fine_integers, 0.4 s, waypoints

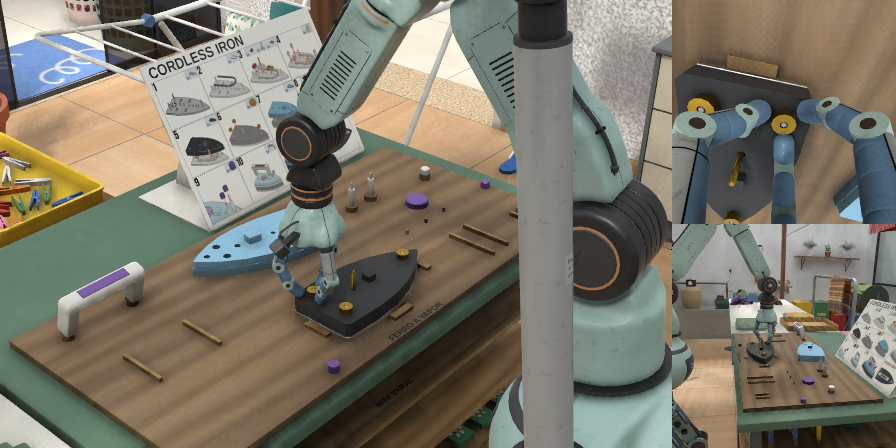R 391 57 61, 0 0 -100, 95 -31 0, 26, tips 0 -21 147, 18 10 146, -18 11 146. Base. Camera -476 990 912, 57 -65 -50, -75 -66 0
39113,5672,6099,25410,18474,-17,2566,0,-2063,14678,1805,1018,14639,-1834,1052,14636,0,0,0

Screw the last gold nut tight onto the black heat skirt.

39116,5668,6109,25448,18393,2,78,0,-901,14399,703,426,14308,-754,423,14306,1,2,3
